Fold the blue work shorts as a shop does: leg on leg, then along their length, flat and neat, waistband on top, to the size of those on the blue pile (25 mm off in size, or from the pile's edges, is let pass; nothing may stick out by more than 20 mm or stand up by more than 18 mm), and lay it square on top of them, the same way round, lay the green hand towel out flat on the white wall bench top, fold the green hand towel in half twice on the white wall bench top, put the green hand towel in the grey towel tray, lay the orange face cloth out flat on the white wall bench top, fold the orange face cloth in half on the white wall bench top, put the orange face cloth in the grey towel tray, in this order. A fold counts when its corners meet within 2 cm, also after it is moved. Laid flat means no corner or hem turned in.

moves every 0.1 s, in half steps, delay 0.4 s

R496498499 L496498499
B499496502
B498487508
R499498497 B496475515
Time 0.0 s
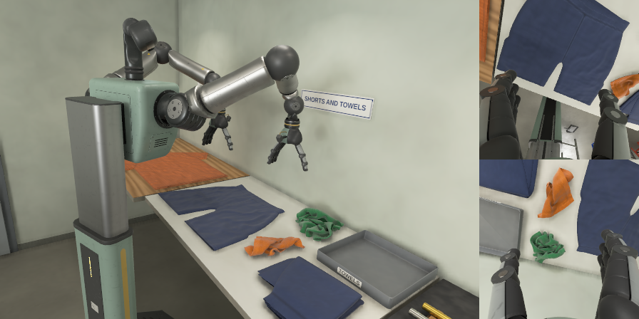C518 R553597546500600500419500558126t500425645i523574647m500574647r477574647e528501479 L479598614499600499581500442126t500576645i523426647m500426647r477426647e409495627

B494463522
B493455526
B492450529
B492450530
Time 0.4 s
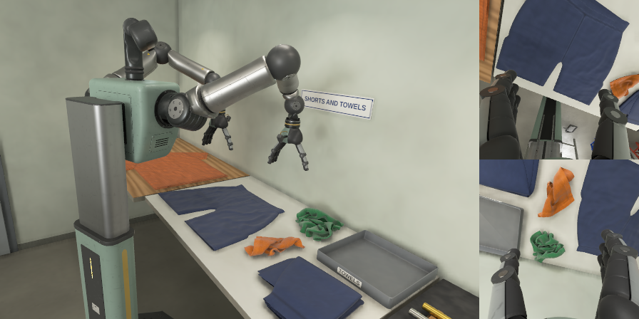C518 R554596547500600500418500557126t500425645i523574647m500574647r477574647e530501479 L479598614500600499582500443126t500576645i523426647m500426647r477426647e410495625

B492450530
B493455527
B494464522
B496476515
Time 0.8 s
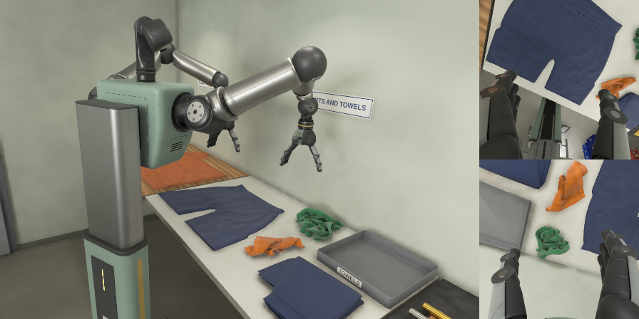C518 R568597544500600501413499550126t500425645i523574647m500574647r477574647e547501476 L488598605499600500587501450126t500576645i523426647m500426647r477426647e416495613

B498487508
hold
hold
hold
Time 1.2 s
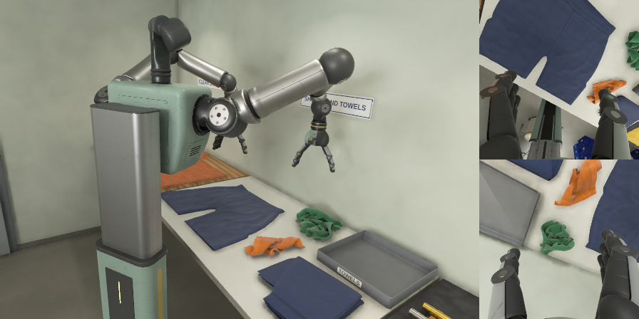C518 R580597545499600500410499543126t500425645i523574647m500574647r477574647e566501475 L495598598499600499590501457126t500576645i523426647m500426647r477426647e423495599

hold
hold
hold
hold
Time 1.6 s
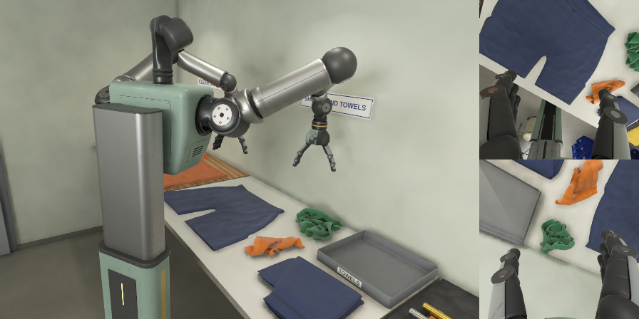C518 R579596546500600500409500542126t500425645i523574647m500574647r477574647e567501475 L494598599500600499591500458126t500576645i523426647m500426647r477426647e423495599

hold
hold
hold
Le504512506
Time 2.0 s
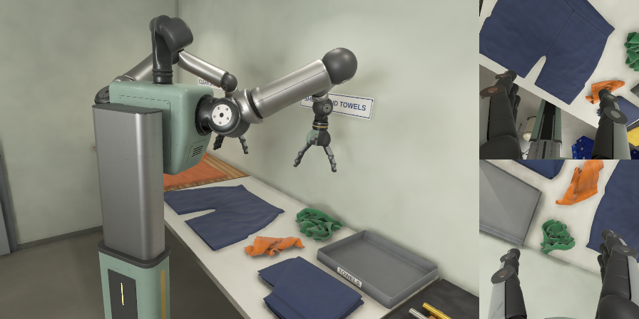C518 R580597545500600500410499543126t500425645i523574647m500574647r477574647e567501474 L495598598499600499590501457126t500576645i523426647m500426647r477426647e424495598

Le501528520
Le501540528
L496500499e502544529
L495500496t500497500i500503500m500503500r500503500e503536520
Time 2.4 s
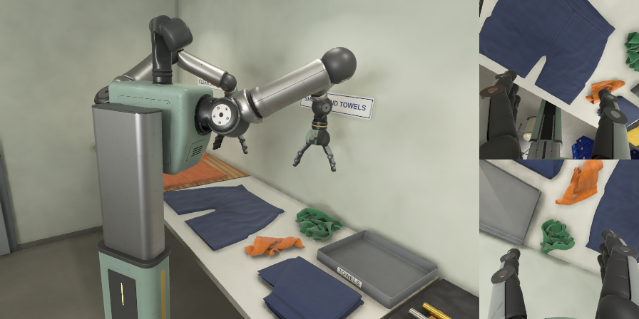C518 R580596545500600500409500542126t500425645i523574647m500574647r477574647e567501475 L495598598499600499591500457126t500576645i523426647m500426647r477426647e424496599

L495498492t500493500i500507500m500507500r500507500e504518508
L495498485500502500500t500490500i500509500m500509500r500509500
L494498475500504500500t500489500i500510500m500510500r500510500
L493500466500506500500t500490500i500510500m500510500r500510500
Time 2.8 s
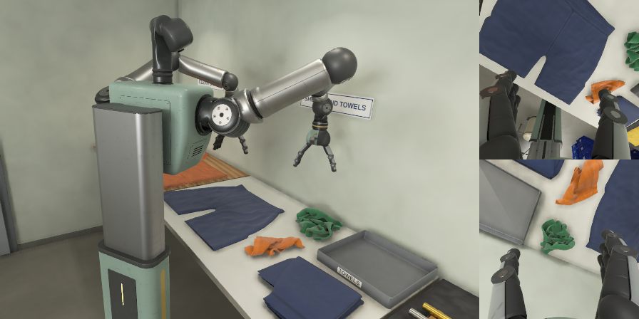C518 R580597545500600500409500542126t500425645i523574647m500574647r477574647e567501475 L495598598499600499591500458126t500576645i523426647m500426647r477426647e423502604

L492502459500506500500t500492500i500511500m500511500r500511500
L491504450500508500500t500494500i500511500m500511500r500511500
L488506440500508500500t500495500i500511500m500511500r500511500
L487510431500510500500t500494500i500511500m500511500r500511500
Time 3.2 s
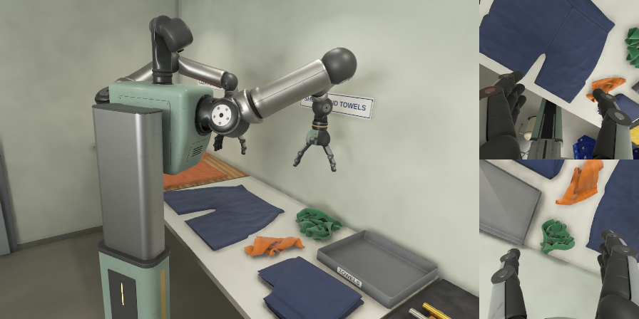C518 R580597545500600500409500542126t500425645i523574647m500574647r477574647e567501474 L494598594499600499590500456110t500564645i523437647m500437647r477437647e423504605

L488512428500512500500t500493499i500511500m500511500r500511500
L487518425500514500500t500492499i500511500m500511500r500511500
L487522425498514499500t500491500i500512500m500512500r500512500
L487526429498512499500t500490500i500511500m500511500r500511500
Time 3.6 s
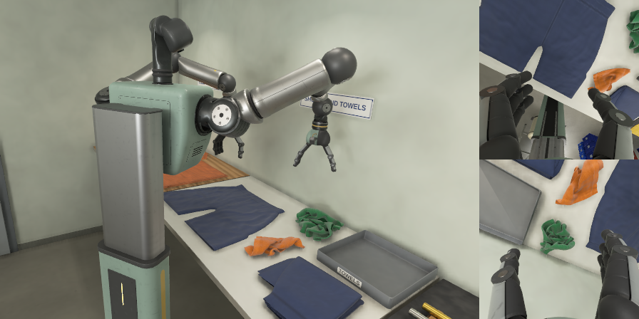C518 R580597545500600500409500542126t500425645i523574647m500574647r477574647e567501474 L492600583499600500587500450089t500557646i523451647m500451647r477451647e425504604

L487530429500512500500t500490500i500505500m500505500r500505500
L488532434501514498500t500490500i500504500m500504500r500504500
L489534436501514498500t500490500
L488536440500512500500t500497500i500501500m500501500r500501500
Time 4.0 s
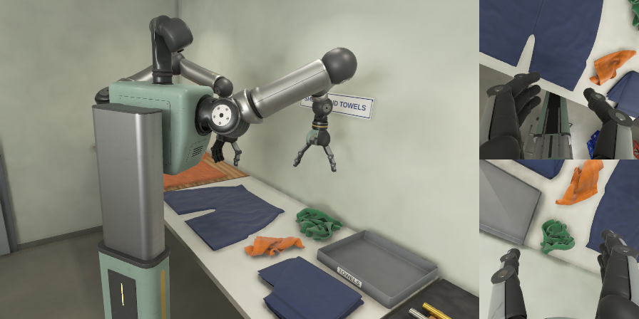C518 R580597545500600500409500542126t500425645i523574647m500574647r477574647e567501475 L490605565499600499581500441065t500548645i523465647m500465647r477465647e431507602

L489540443500512500500t500494499i500504499m500504499r500504499
L489542447498514499500t500499500i500501500m500501500r500501500
L491544450498514499500t500495500
L491544454500512500500t500495500i500502500m500502500r500502500e537522473
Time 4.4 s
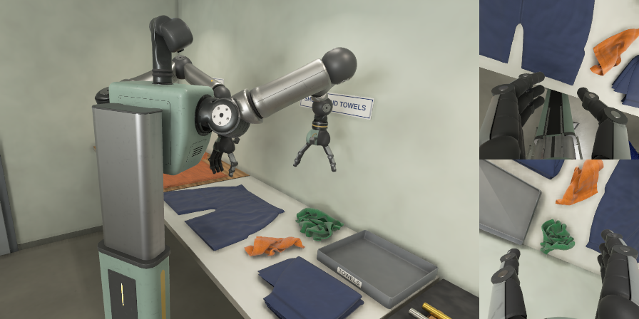C518 R580597545500600500409500542126t500425645i523574647m500574647r477574647e567501475 L488612553500600500575500434052t500538645i523469647m500469647r477469647e437510599

L490548456501514498500t500489498i500505499m500505499r500505499
L493548461501514498500t500498500i500499500m500499500r500499500e533538480
L492550463500514500500e533550480
L494550468500512500500
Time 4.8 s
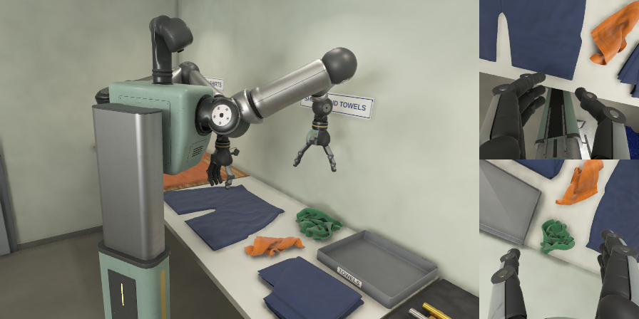C518 R580597545500600500409500542126t500425645i523574647m500574647r477574647e567501475 L486621541500600499568500427048t500535645i523470647m500470647r477470647e445516595

L494552470501512498500e524554485
L494554475501510498500e514592503
L494558475500506500500
Re501502503 L495564479e501620503
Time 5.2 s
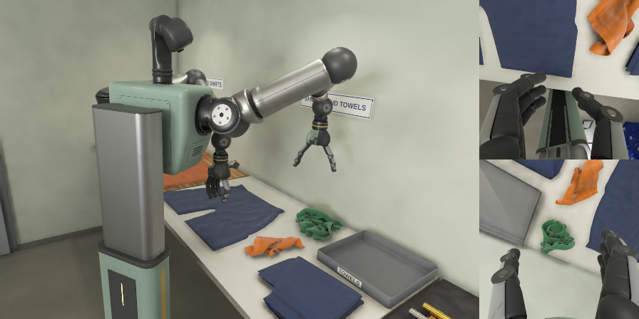C518 R580597545500600500409500542126t500425645i523574647m500574647r477574647e567501475 L485632533500600500560500420043t500531645i523470647m500470647r477470647e452523589

L495564483e493624502
L494564487e491596495
L495558490e493568489
L497550490e493556491
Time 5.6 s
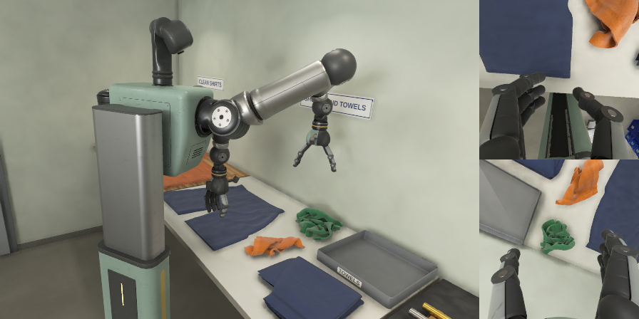C518 R580596545500600500409500542126t500425645i523574647m500574647r477574647e567502475 L485645528500600500555500416045t500532645i523470647m500470647r477470647e457539587

L498540495e492544493
L499528497e493532495
L496516499e492524497
L496510499e494518500
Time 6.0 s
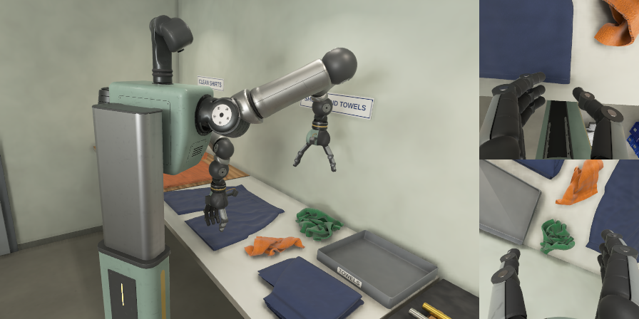C518 R580597545500600500409500542126t500425645i523574647m500574647r477574647e567501475 L484660525500600500555500417045t500532645i523470647m500470647r477470647e455564586

hold
hold
hold
hold
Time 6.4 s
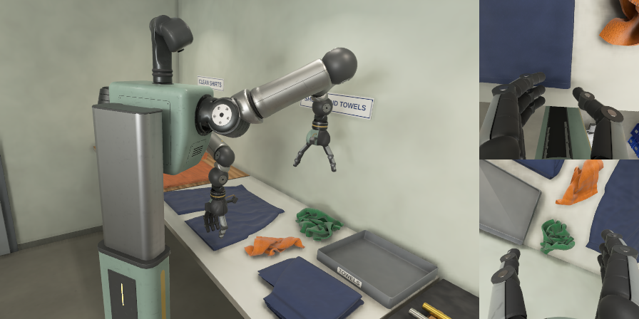C518 R580597545500600500409500542126t500425645i523574647m500574647r477574647e567501475 L484665524500600500555500417045t500532645i523470647m500470647r477470647e453570585

hold
hold
L494498498
hold
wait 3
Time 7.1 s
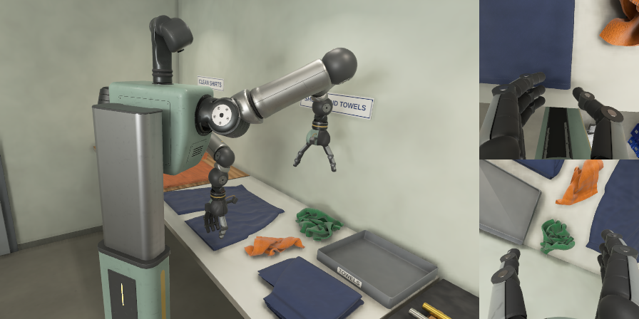C518 R580597545500600500409500542126t500425645i523574647m500574647r477574647e567501475 L484665524500600500555500417045t500532645i523470647m500470647r477470647e453570585

R499498497500502500500
R505500493502504501500
R510500489504506501500
R514502486504510501500e502508484 L499498497
R517504483504514501500e502510482
R520506480506516502500e505518474
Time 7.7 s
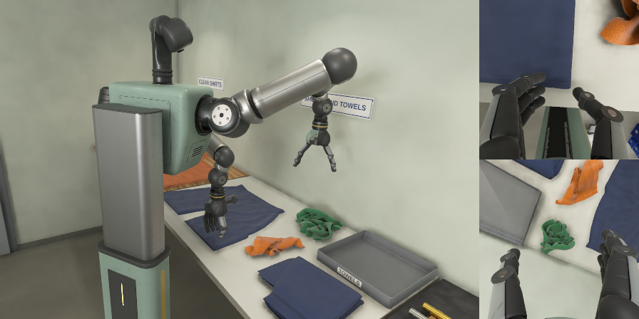C518 R580597545500600500410500543126t500425645i523574647m500574647r477574647e567501475 L484665524500600500555500417045t500532645i523470647m500470647r477470647e453570585

R521510476507518505500e507528469
R522516474506518506500e507532469
R520522473508520507500e506536466
R518526475508522507500
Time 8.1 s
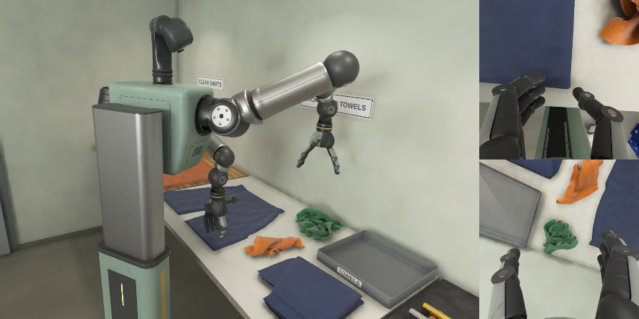C518 R584598542498600503413497549126t500425645i523574647m500574647r477574647e568504470 L484665524500600500555500417045t500532645i523470647m500470647r477470647e453570585

R515534476507522509500
R512542479509522512500
R506548483508522513500e511566476
R499554491505520515500e512572483
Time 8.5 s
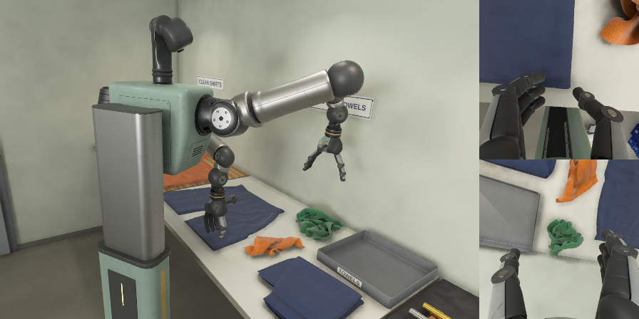C518 R589601537495599509421490561126t500425645i523574647m500574647r477574647e569510462 L484665524500600500555500417045t500532645i523470647m500470647r477470647e453570585

R490560498505518515500e510570489
R480566508507516517500e510574497
R472566520506514519500e512582507
R464568529504512518500
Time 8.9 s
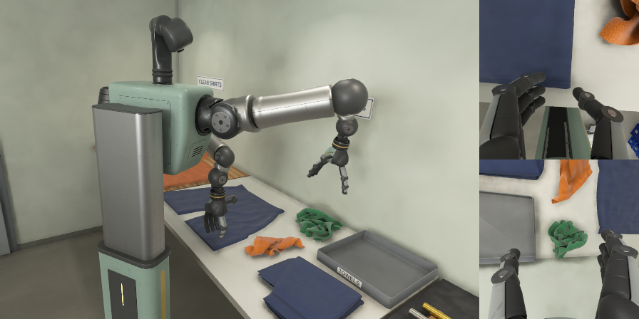C518 R593611533488598517434479573126t500425645i523574647m500574647r477574647e571523455 L484665524500600500555500417045t500532645i523470647m500470647r477470647e453570585

R457566542503506516500
R450566550501504515500e512578543
R447558559499500515500e511568557
R443548569500496513500e508560565
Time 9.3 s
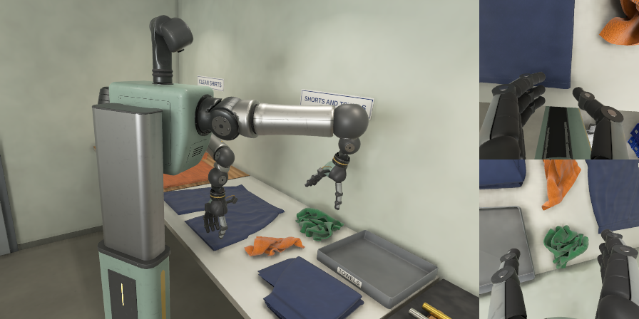C518 R589625535477594523448468579126t500425645i523574647m500574647r477574647e573539454 L484665524500600500555500417045t500532645i523470647m500470647r477470647e453570585

R438544571498494510500e508552573
R437538575496492505500e507538581
R439530576495490502500e504530589
R439522576493490502500e500522594
